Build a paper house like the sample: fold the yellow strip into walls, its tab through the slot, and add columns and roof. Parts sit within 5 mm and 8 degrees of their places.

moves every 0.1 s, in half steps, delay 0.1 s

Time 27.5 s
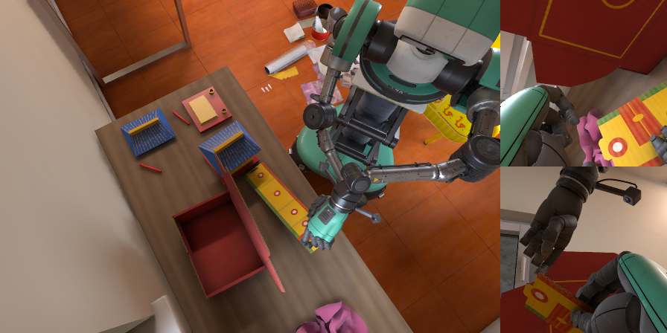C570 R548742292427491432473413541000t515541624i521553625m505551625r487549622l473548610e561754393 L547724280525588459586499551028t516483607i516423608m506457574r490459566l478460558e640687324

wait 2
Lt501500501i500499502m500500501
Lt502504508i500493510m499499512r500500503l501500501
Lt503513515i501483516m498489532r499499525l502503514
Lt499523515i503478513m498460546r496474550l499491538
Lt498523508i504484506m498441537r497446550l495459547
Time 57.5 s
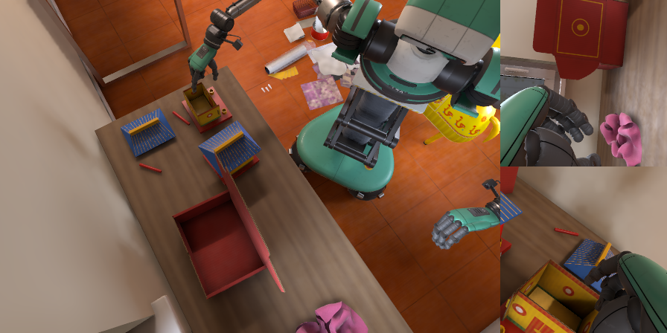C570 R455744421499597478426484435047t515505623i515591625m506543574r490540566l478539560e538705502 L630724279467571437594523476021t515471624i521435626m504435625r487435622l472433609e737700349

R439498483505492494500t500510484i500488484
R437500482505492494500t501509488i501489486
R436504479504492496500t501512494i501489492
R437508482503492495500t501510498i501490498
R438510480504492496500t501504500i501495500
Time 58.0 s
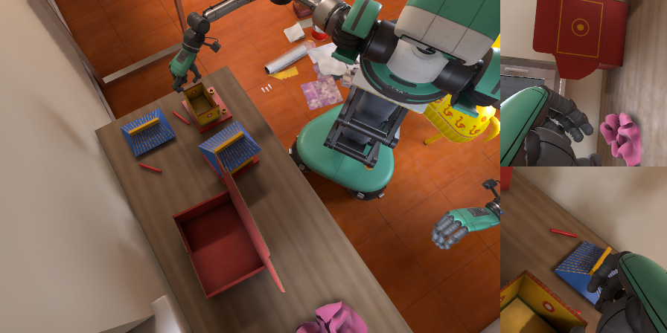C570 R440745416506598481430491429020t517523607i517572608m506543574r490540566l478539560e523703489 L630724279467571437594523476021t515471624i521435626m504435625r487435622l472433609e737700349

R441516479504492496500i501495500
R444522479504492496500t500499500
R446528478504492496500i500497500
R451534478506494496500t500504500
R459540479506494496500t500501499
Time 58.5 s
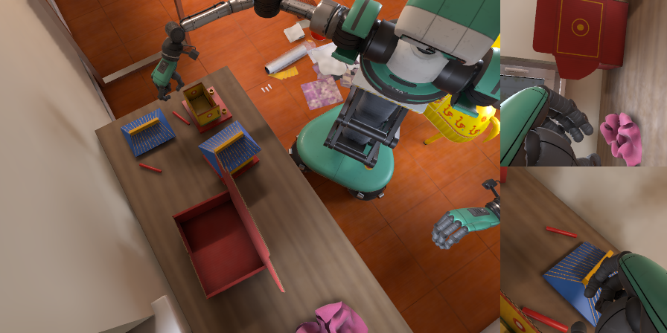C570 R427751411512598486435497424017t517524607i517567608m506543574r490540566l478539560e511701471 L630724279467571437594523476021t515471624i521435626m504435625r487435622l472433609e737700349

R470546485505496498500t500505498i501495498m500500498r500500498l501500499
R481550493t500501500i500499500m500501500r501500500l501500500
R491554500503500499500t500503499i500496498m500500499r500500499l500500499
R498554504t500500501i499502501m500500501r500500501l500500501
R503554504
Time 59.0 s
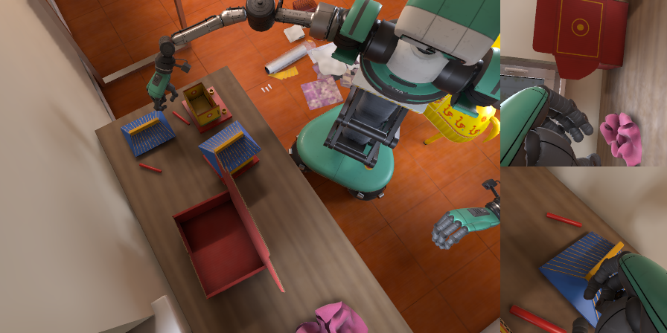C570 R422763409514598489436500423011t517528606i518564607m506543573r490540565l479539559e507702460 L630724279467571437594523476021t515471624i521435626m504435625r487435622l472433609e737700349

R506550505
R505546507i500501500
R505536507
R503526504
R501514503
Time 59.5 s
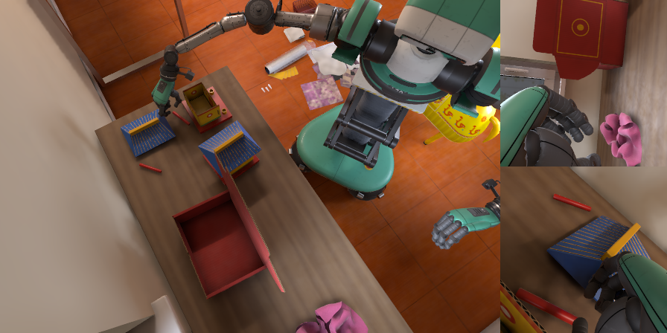C570 R423774410514598489436500423013t517527606i517566608m506543574r490540566l479539560e507705459 L630724279467571437594523476021t515471624i521435626m504435625r487435622l472433609e737700349

hold
R500500500
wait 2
R502508501
R504516502
R504528502
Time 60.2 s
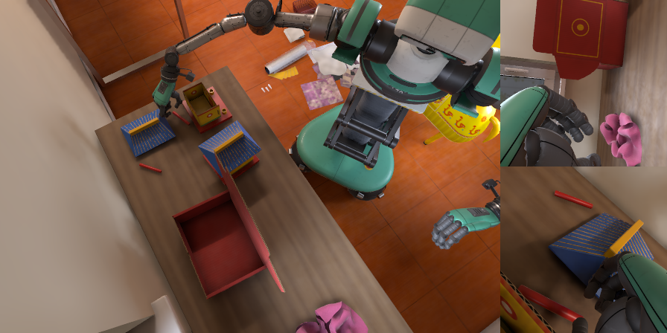C570 R424776410514598489436500423013t517527606i517566608m506543574r490540566l479539560e507706459 L630724279467571437594523476021t515471624i521435626m504435625r487435622l472433609e737700349

R502530501
R501528503
R501518503
R500510500
hold
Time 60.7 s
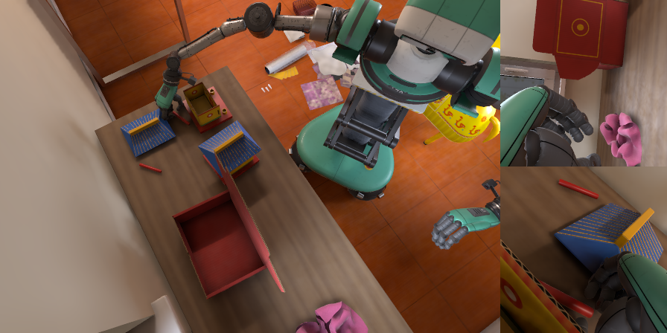C570 R424782410514598489436500423013t517527606i517566608m506543574r490540566l479539560e507708457 L630724279467571437594523476021t515471624i521435626m504435625r487435622l472433609e737700349

R500500500
hold
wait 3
R501500498
R500502500
R500504500
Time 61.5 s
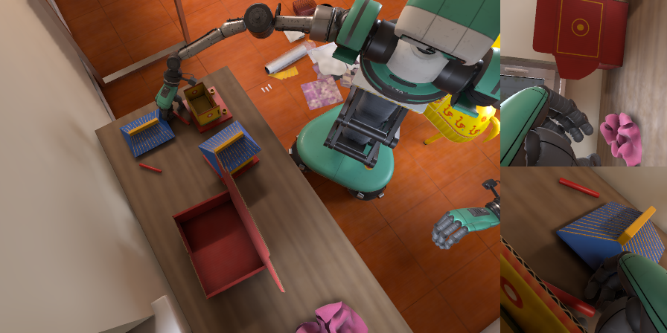C570 R424782410514598489436500423013t517527606i517566608m506543574r490540566l479539560e507708457 L630724279467571437594523476021t515471624i521435626m504435625r487435622l472433609e737700349

hold
R500502500
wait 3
Rt500505500i500495500
hold
Ri501495500
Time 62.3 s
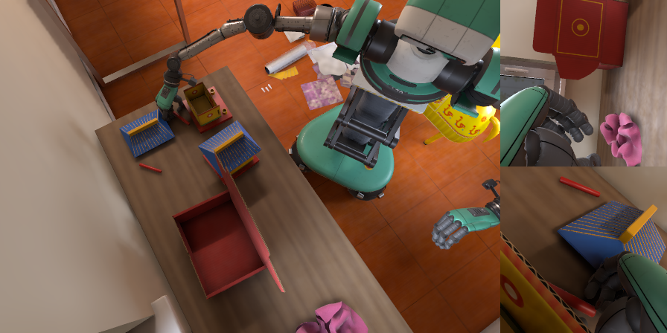C570 R424783410514598489436500423010t517529606i518564608m506543574r490540566l479539560e507708456 L630724279467571437594523476021t515471624i521435626m504435625r487435622l472433609e737700349

Ri501495500
R500502500i501495500
Rt500502500i500495500
R500504500t500503500i500495500
R502504501500498500500i499500500
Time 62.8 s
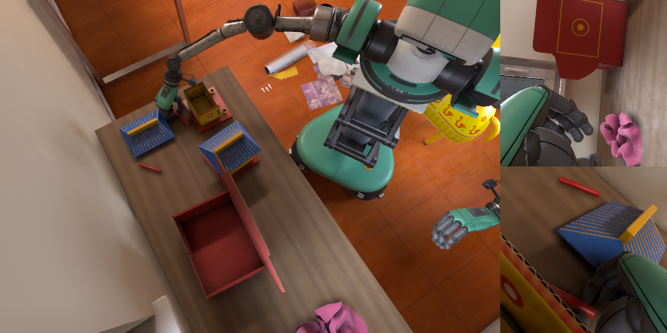C570 R424783410514598489436500423003t517533606i518557608m506543574r490540566l479539560e507709456 L630724279467571437594523476021t515471624i521435626m504435625r487435622l472433609e737700349

Rt501501499i501498499l500500499
Rt501503498i501496497m500500498r500500497l500500498
R500502500t501504498i501494497m500500497l501500497
Rm500500497r500500497
Rt501505498i501494498m500500497r500500497l501501497
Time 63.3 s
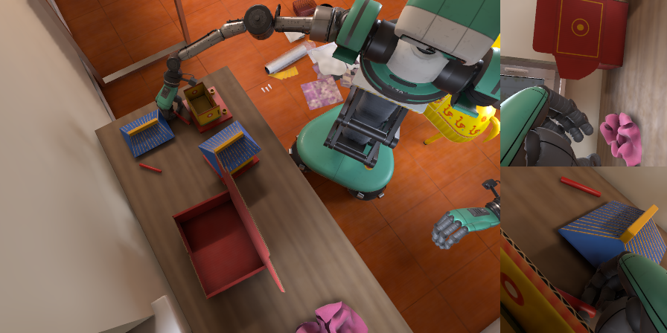C570 R424783410514598489437500423001t518534606i519556607m506543572r490540564l479539558e507709456 L630724279467571437594523476021t515471624i521435626m504435625r487435622l472433609e737700349

R500498500t500506497i501493497m500500497r500500497
R500484500t501508496i502492496m500500497r500500497l500500498
R501462498499500502500m500500497r500500497l500500498
R504432487497500505500t501509496i502491495m500500497l500500498
R511410470496498509500m500500497r500501497l500501498
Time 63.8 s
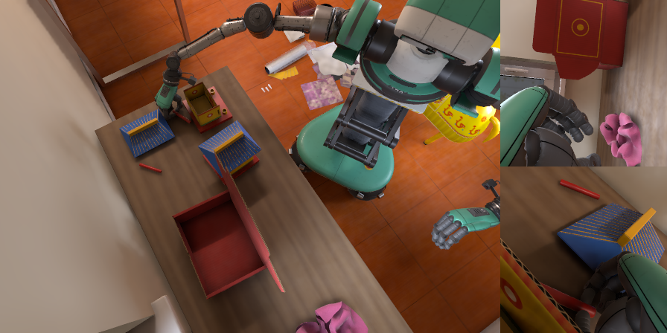C570 R424778410513599489437499422000t517535605i520556607m506544567r490540559l479540554e507706460 L630724278467571437594523476021t515471624i521435626m504435625r487435622l472433609e737700349

R517400444490496515500
R524402425489494521500m500501498l500501498
R530406412488492528500
R534408410487490534500m500501498r499501499l500501499
R540410411487486538500
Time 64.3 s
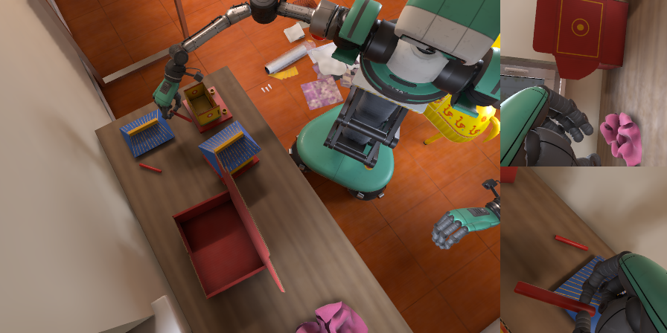C570 R429755394496598481442483420000t517535606i521555607m506544564r490541557l478541551e511701472 L630724279467571437594523476021t515471624i521435626m504435625r487435622l472433609e737700349

R545410415489484544500
R551414425496480549500t502509496r500502499
R557420435499476555500
R560432452503472557500e516502530
R561446472506470559500e521508535
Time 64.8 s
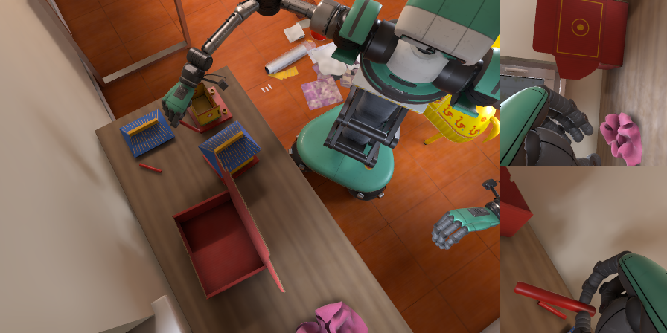C570 R440733375461588472468459414000t517535606i521555607m506545563r490543556l478542551e515700478 L630724278467571437594523476021t515471624i521435626m504435625r487435622l472433609e737700349

R561464495510470561500
R563480513513470560500
R563498536515470559500
R561508553517470560500
R561524571518470558500
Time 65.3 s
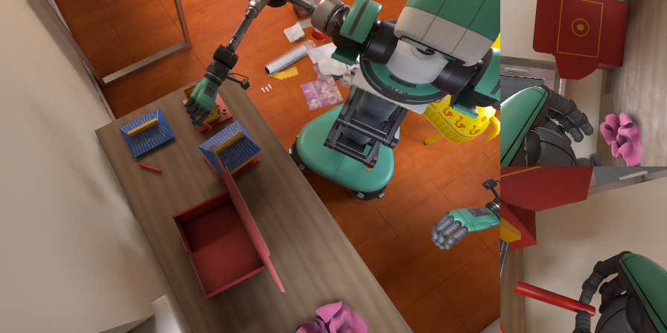C570 R454726377429561465513463408000t517535606i521555607m506545563r490543556l478542551e525700492 L630724279467571437594523476021t515471624i521435626m504435625r487435622l472433609e737700349

R560536586518472558500
R557546600519476556500
R556554606516476553500t503509496
R547560597513480545500
R537566583509484536500e538478514
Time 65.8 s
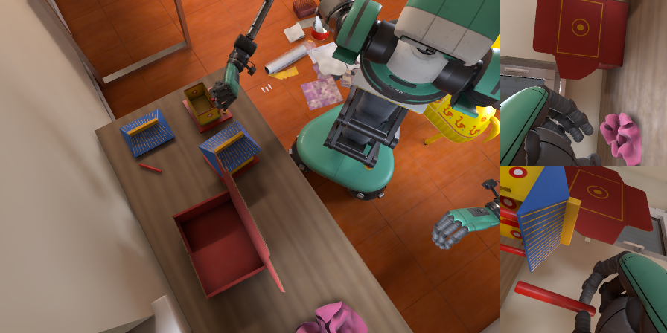C570 R468734399416528454545490411000t517535606i521555607m506545563r490543556l478542551e544685504 L630724279467571437594523476021t515471624i521435626m504435625r487435622l472433609e737700349

R520568555506492523500
R506566532504496511500
R501552512
R500538504
R499518502
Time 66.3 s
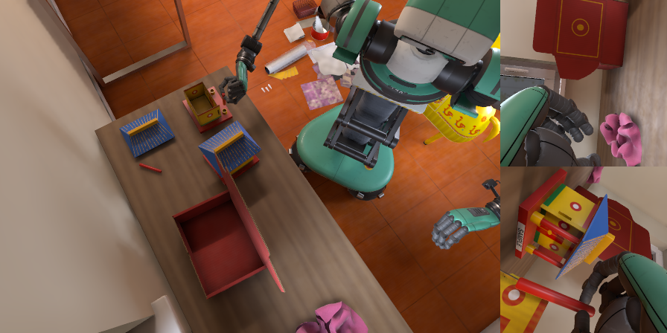C570 R472748408415517450551500414000t518535606i521555607m506545563r490543556l478542551e544688504 L630724279467571437594523476021t515471624i521435626m504435625r487435622l472433609e737700349

hold
R499500502
hold
hold
R497506501497500496500
R496512500492500494500
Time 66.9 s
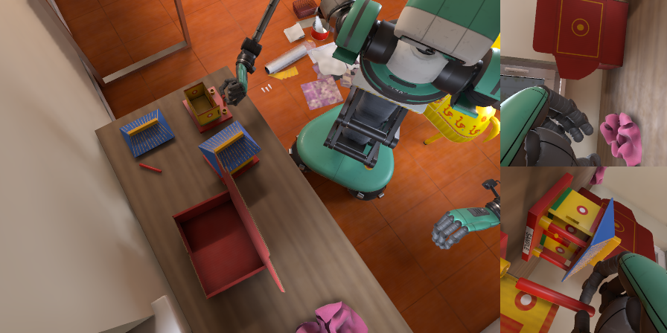C570 R472750409415517450551500414000t518535606i521555607m506545563r490543556l478542551e544688504 L630724279467571437594523476021t515471624i521435626m504435625r487435622l472433609e737700349

R494516499489500490500
R496514500491500491500
R497508501494500495500
hold
hold
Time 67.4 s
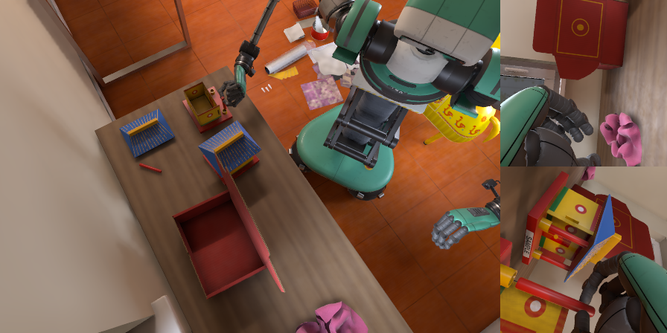C570 R471753408416519449551491414000t518535606i521555607m506545563r490543556l478542551e541690503 L630724279467571437594523476021t515471624i521435626m504435625r487435622l472433609e737700349

hold
R500500500
R500502500
R500506500t503509496i500491496
R500508500498500499500
R500508500
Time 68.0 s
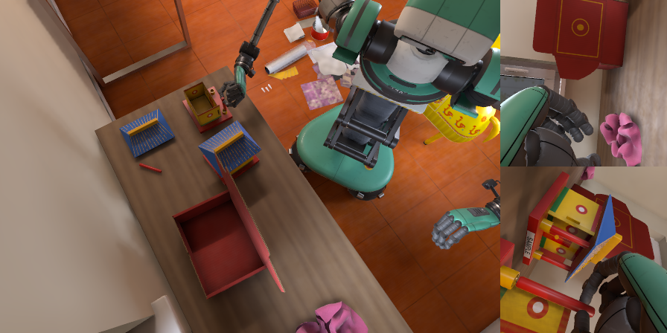C570 R471754408416519449551491414000t518535606i520555608m506545563r490543556l478542551e541691503 L630724279467571437594523476021t515471624i521435626m504435625r487435622l472433609e737700349

R499508502
R499510502
R500512500
R500498500
hold
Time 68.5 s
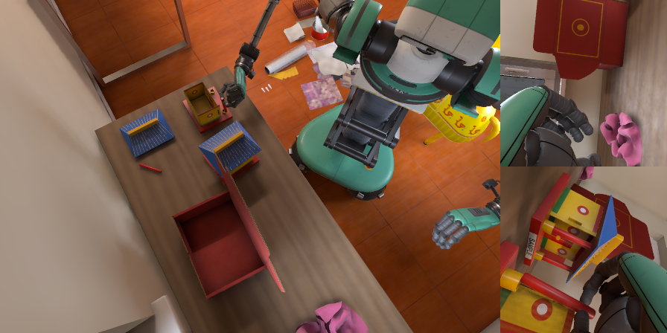C570 R471755408416519448551490414000t518535606i520555608m506545563r490543556l478542551e540691502 L630724279467571437594523476021t515471624i521435626m504435625r487435622l472433609e737700349

hold
hold
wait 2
R500496500
R500492500
R500488500
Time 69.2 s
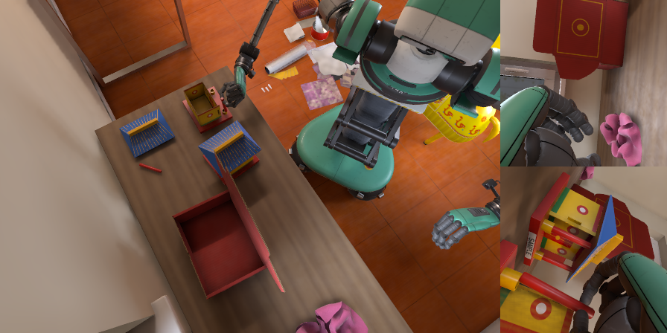C570 R471754408416519448551490414000t519535606i520555608m506545563r490543556l478542551e541691503 L630724279467571437594523476021t515471624i521435626m504435625r487435622l472433609e737700349

R500490500
R500492500
hold
hold
hold
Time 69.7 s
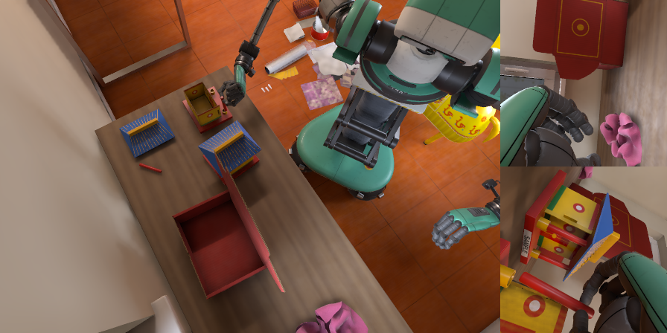C570 R471752408416519448551490414000t519535606i520555608m506545563r490543556l478542551e541690503 L630724279467571437594523476021t515471624i521435626m504435625r487435622l472433609e737700349

R502498501502500505500
R502498501504500509500
R503498499505500512500
R503500499504500513500
R502504501504500511500
R502506501504500506500
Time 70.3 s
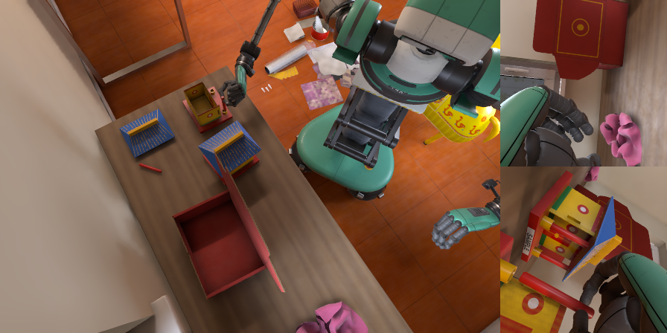C570 R472752408415513449551497414000t519535606i520555608m506545563r490543556l478542551e542692504 L630724279467571437594523476021t515471624i521435626m504435625r487435622l472433609e737700349

R500504500
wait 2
R500500500
R500502500
R500506500
R498508499498500499500
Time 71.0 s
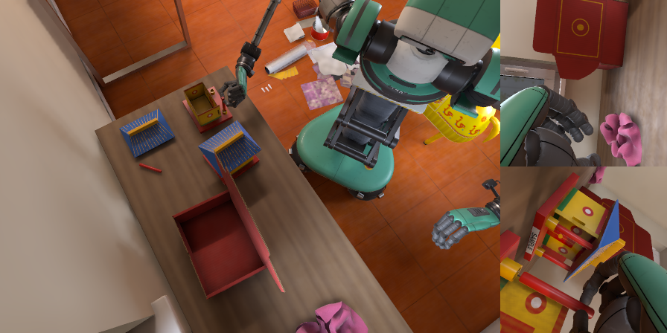C570 R472753408415512449551499414000t519535606i520555608m506545563r490543556l478542551e542692504 L630724279467571437594523476021t515471624i521435626m504435625r487435622l472433609e737700349

R500508500
R500508500
R500508500
R500510500
R500510500
